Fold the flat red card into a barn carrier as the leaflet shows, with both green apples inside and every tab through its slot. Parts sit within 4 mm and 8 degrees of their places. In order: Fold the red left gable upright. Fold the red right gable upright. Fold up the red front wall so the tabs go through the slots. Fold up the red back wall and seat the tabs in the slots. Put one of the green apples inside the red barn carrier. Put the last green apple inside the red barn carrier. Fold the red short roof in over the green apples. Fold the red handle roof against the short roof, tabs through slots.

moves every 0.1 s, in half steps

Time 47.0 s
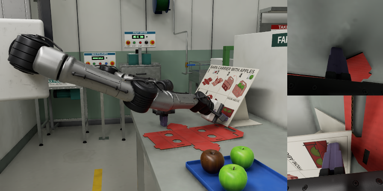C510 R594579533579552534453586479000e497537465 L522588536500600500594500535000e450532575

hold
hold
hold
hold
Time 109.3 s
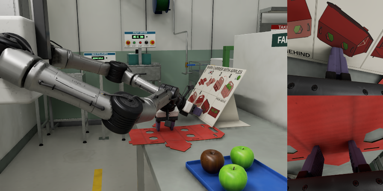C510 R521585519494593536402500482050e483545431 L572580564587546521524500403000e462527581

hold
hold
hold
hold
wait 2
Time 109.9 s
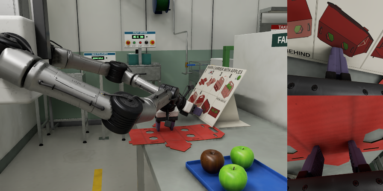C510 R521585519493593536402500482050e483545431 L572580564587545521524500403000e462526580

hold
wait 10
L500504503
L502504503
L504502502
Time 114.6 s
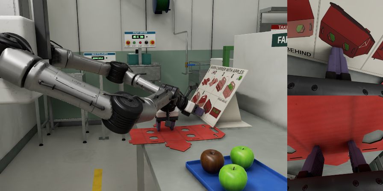C510 R522585519493593537402500482049e483544431 L575580564587546521523499403000e463527578

hold
hold
hold
hold
hold
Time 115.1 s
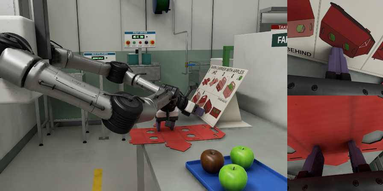C510 R522585519493593537402500482049e483545431 L575580564587545521524499403000e463527578

hold
hold
hold
hold
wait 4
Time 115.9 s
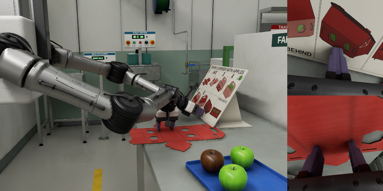C510 R522585519493593537402500482049e483545431 L575580564587545521524499403000e463527578

L501504504
L504504505
L505504503
L508506504
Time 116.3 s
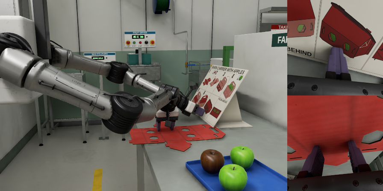C510 R522585519494593537402500482049e483544431 L576580564587546521524500403000e463527577

hold
hold
L502504506
hold
hold
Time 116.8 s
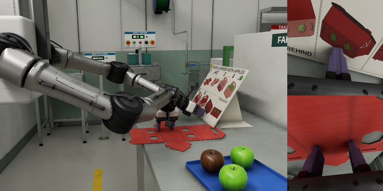C510 R522585519493593537402500482049e483545431 L576580564587546521523500403000e464527576

hold
hold
hold
hold
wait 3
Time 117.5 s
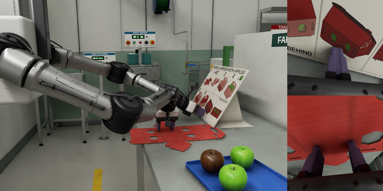C510 R522585519493593537402500482049e483545431 L576580564587545521524499403000e464527576

hold
hold
hold
hold
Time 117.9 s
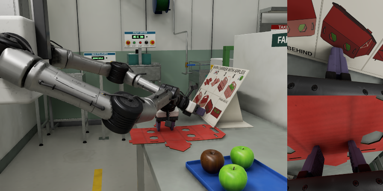C510 R522585519493593537402500482049e483545431 L576580564587545521524500403000e464527576

hold
hold
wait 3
L502504503
L507506505
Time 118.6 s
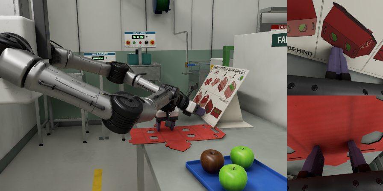C510 R522585519493593537402500482049e483544431 L576580564587545521524500403000e464527576

R493526501 L509504505
L509504505
L509504505
hold
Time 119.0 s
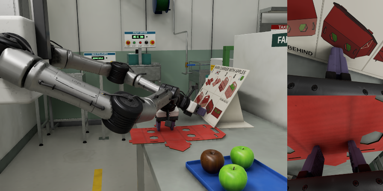C510 R522585519493593537402500482049e483544431 L577580564586546521523500403000e465527575

hold
hold
hold
hold
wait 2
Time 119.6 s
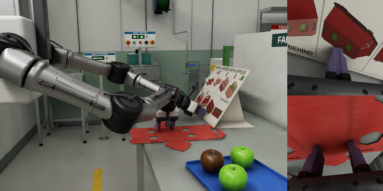C510 R522585519493593537402500482049e483544431 L578580564587546521523499403000e465527574

hold
hold
hold
hold
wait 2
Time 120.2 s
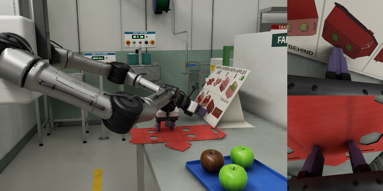C510 R522585519493593537402500482049e483544431 L578580564587545521524499403000e465527574

L499506506
hold
hold
hold
hold
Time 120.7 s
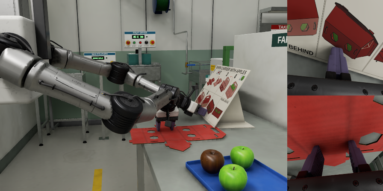C510 R522585519493593537402500482050e483544431 L578580564587545521524499403000e465527574

hold
hold
hold
hold
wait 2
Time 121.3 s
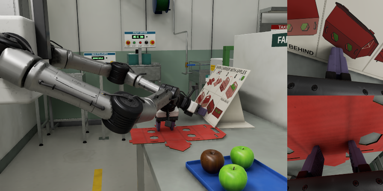C510 R522585519493593537402500482050e483544431 L578580564587545521524499403000e465527574

hold
hold
hold
hold
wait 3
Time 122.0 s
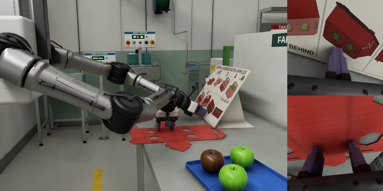C510 R522585519493593536402500482050e483544431 L578580564587545521524500403000e465527574

hold
hold
hold
hold
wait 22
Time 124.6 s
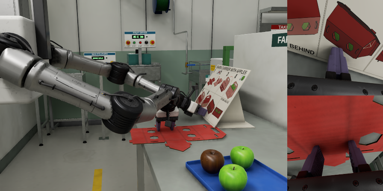C510 R522585519493593537402500482050e483544431 L578580564587545521524500403000e465528574

hold
hold
hold
hold
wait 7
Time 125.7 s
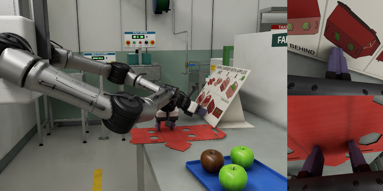C510 R522585519493593537402500482050e483544431 L578580564587545521524500403000e465528574

hold
hold
hold
hold
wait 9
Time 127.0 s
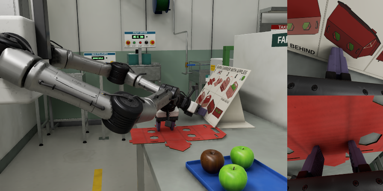C510 R522585519493593537402500482050e483544431 L578581564587545521524500403000e465528574

hold
hold
hold
hold
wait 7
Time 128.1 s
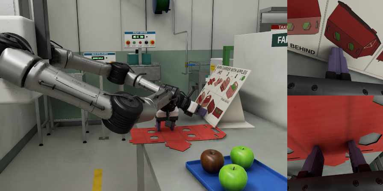C510 R522585519494593537402500482050e483544431 L578581564587545521524500403000e465528574

hold
hold
hold
hold
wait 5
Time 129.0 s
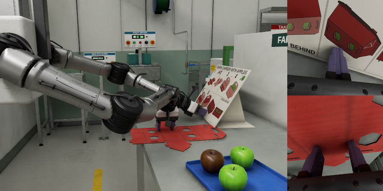C510 R522585519493593536402500482050e483545431 L578581564587545521524500403000e465528574

hold
hold
L500502503
L501502504
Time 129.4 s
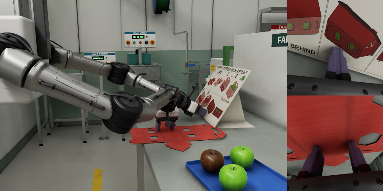C510 R522585519493593537402500482050e483544431 L578581564587545521524500403000e465528574

L502502506
L503502508
L505502509
L506502511
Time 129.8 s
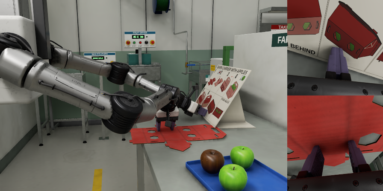C510 R522585519494593537402500482050e483544431 L579581565587546520523499403000e465527573

L505502509
hold
hold
hold
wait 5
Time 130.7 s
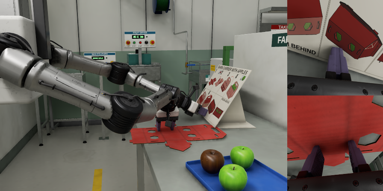C510 R522585519493593537402500482049e483544431 L579581565587546521523499403000e465528573

hold
hold
hold
hold
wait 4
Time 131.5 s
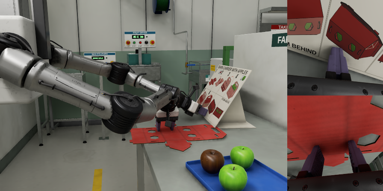C510 R522585519493593536402500482050e483544431 L579581565587545521524500403000e466528572

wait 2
L501504504
L502502506
L503502508
L505502509
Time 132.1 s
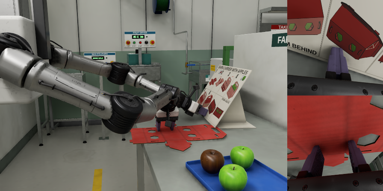C510 R522585519493593536402500482050e483544431 L580581565587546521523500403000e466528572

L506502511
L507502512
hold
hold
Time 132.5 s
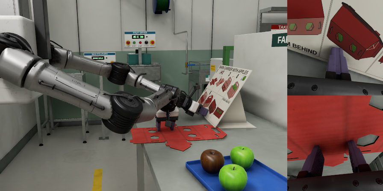C510 R522585519493593537402500482049e483544431 L580581566587546520523499403000e466528571

hold
hold
hold
hold
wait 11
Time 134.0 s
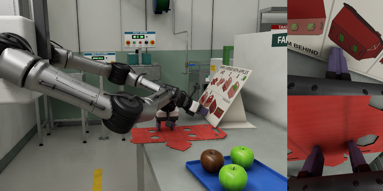C510 R522585519493593537402500482049e483544431 L581580566587545521524499403000e466528571

hold
hold
hold
L499504506
